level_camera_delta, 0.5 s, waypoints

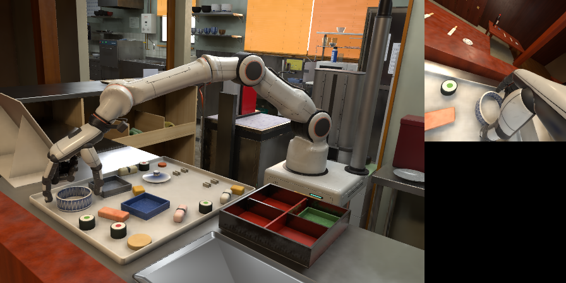R -364 434 908, 0 100 0, -90 0 -44, 72, tips 22 3 177, 21 130 178, 9 62 105, -14 57 94, -30 56 84. Base. Camera 1407, 1 28 96, 100 -5 0

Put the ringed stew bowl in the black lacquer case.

R500500500500500500473t500510500i500489500m500500498r500500498l500500499 B500500500
